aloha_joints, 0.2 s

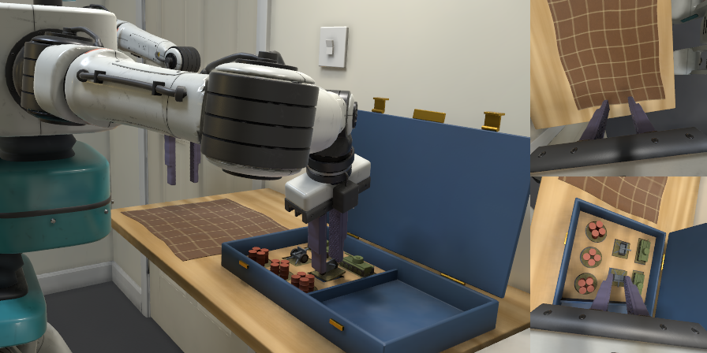R joints 83 76 -90 122 -95 64 -52, 428 -263 42, 25 27 -93, 95 12 29, 26. L joints 115 52 -117 125 -81 76 -18, 366 209 72, 0 0 -100, -100 -6 0, 44. Torso joints 276. Base. Camera -64 -913 364, 48 84 -23, 87 -49 3
[2.009, 0.902, -2.037, 2.179, -1.413, 1.326, -0.321, 0.34, 1.448, 1.322, -1.567, 2.135, -1.655, 1.117, -0.913, 0.21, 0.276, 0.000, 0.000, 0.000]

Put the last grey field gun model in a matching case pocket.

[2.007, 0.899, -2.037, 2.175, -1.412, 1.326, -0.323, 0.34, 1.427, 1.321, -1.576, 2.131, -1.677, 1.089, -0.917, 0.00, 0.276, 0.000, 0.000, 0.000]
